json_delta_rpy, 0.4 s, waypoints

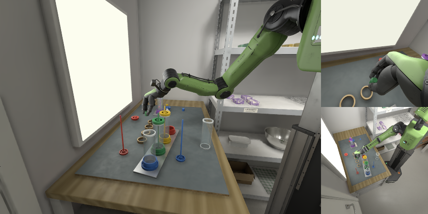R 518 -430 146, 27 6 -96, 30 -95 3, 12, tips 15 33 124, 24 59 125, 5 62 125, -10 42 56. Base. Camera 632 269 412, -25 -92 -32, -97 26 0

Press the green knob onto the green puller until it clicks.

{"arm": {"position": {"x": -9.4, "y": 82.4, "z": 63.7}, "rotation": {"roll": 0.7, "pitch": 0.2, "yaw": 9.2}, "grip": 0.00, "thumb": {"thumb_x": 1.1, "thumb_y": 14.9, "thumb_z": -5.0}, "index": {"index_x": -0.8, "index_y": -6.8, "index_z": -1.7}, "middle": {"middle_x": -0.1, "middle_y": -7.7, "middle_z": -3.0}, "ring": {"ring_x": 0.0, "ring_y": 0.7, "ring_z": -0.7}}}
